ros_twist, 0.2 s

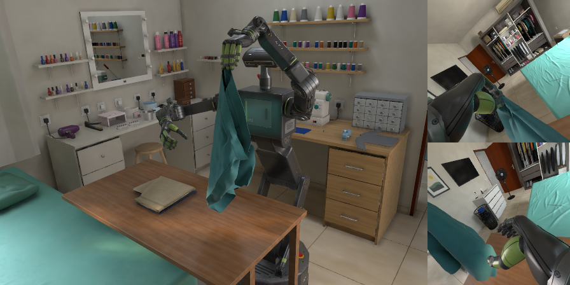R 561 -122 1152, -8 90 -42, 100 9 0, 60, tips 15 9 125, 21 84 125, 4 85 125, -13 85 121, -28 87 109. L 565 156 1485, 45 -1 -89, -89 0 -45, 0, tips 15 -43 125, 22 -53 126, 3 -48 124, -12 -46 122, -28 -49 109. Base. Camera 1557 911 1644, -72 -61 -34, -63 78 -5

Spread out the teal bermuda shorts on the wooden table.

right_twist: {linear: {x: 0.000, y: 0.000, z: 0.000}, angular: {x: 0.00, y: 0.00, z: 0.00}}
right_gripper: {position: 0.060}
right_thumb: {thumb_x: 0.000, thumb_y: 0.000, thumb_z: 0.000}
right_index: {index_x: 0.000, index_y: 0.000, index_z: 0.000}
right_middle: {middle_x: 0.000, middle_y: 0.000, middle_z: 0.000}
right_ring: {ring_x: 0.000, ring_y: 0.000, ring_z: 0.000}
right_little: {little_x: 0.000, little_y: 0.000, little_z: 0.000}
left_twist: {linear: {x: 0.000, y: 0.000, z: 0.000}, angular: {x: 0.00, y: 0.00, z: 0.00}}
left_gripper: {position: 0.000}
left_thumb: {thumb_x: 0.000, thumb_y: 0.000, thumb_z: 0.000}
left_index: {index_x: 0.000, index_y: 0.000, index_z: 0.000}
left_middle: {middle_x: 0.000, middle_y: 0.000, middle_z: 0.000}
left_ring: {ring_x: 0.000, ring_y: 0.000, ring_z: 0.000}
left_little: {little_x: 0.000, little_y: 0.000, little_z: 0.000}
cmd_vel: {linear: {x: 0.000, y: 0.000}, angular: {z: 0.00}}
